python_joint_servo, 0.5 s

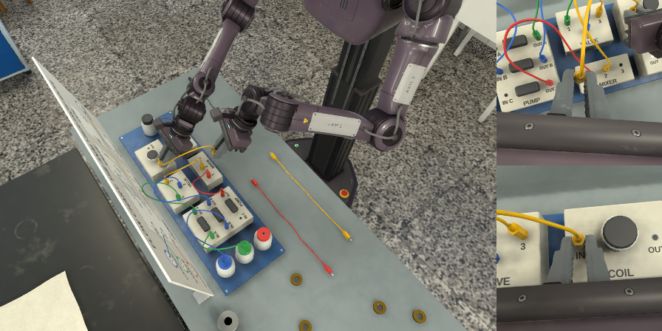R joints 33 12 -47 61 -4 -47 51, 678 -92 75, 63 -1 -77, -1 -100 0, 12. L joints 28 20 -30 99 -67 -63 82, 565 66 220, 51 -19 -84, -34 -94 0, 11. Torso joints 919. Base. Camera 833 557 1046, -32 -42 -85, -80 60 1
right.servo_j([0.569, 0.203, -0.815, 1.056, -0.066, -0.828, 0.886])
right.gripper.move(0.012)
left.servo_j([0.495, 0.352, -0.525, 1.722, -1.166, -1.099, 1.436])
left.gripper.move(0.011)
torso.move(0.919)
base.move(0.000, 0.000, 0.000)

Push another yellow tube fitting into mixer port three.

right.servo_j([0.569, 0.201, -0.816, 1.055, -0.065, -0.828, 0.886])
right.gripper.move(0.027)
left.servo_j([0.500, 0.344, -0.541, 1.712, -1.143, -1.104, 1.426])
left.gripper.move(0.001)
